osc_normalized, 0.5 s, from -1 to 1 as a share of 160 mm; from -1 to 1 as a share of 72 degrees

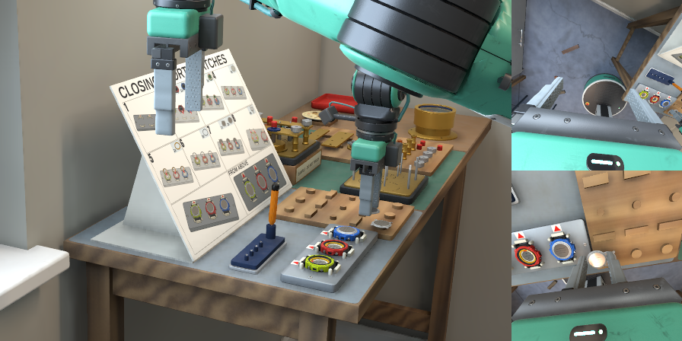R 420 -246 56, 0 -1 -100, -22 -98 1, 34. L 629 216 309, 0 0 -100, 0 -100 0, 110. Base. Camera 373 1141 545, 17 -94 -30, -98 -19 4

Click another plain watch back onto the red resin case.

[0.221, 0.610, -0.013, 0.000, 0.000, 0.000, 0.43, -0.001, 0.005, 0.000, 0.000, 0.000, 0.000, -1.00, 0.000, 0.000, 0.000]
